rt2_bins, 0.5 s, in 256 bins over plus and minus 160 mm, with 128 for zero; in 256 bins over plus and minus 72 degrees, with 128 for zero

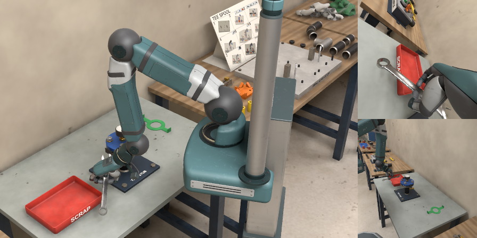R 467 -18 103, 12 -26 -96, 96 29 5, 7, tips 18 31 107, 18 61 108, 6 45 63. Base. Camera -112 1333 1333, 19 -81 -55, -97 -23 0

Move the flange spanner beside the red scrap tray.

0 157 134 148 112 127 148 255 128 128 128 128 128 128 128 128 128 128 128 128
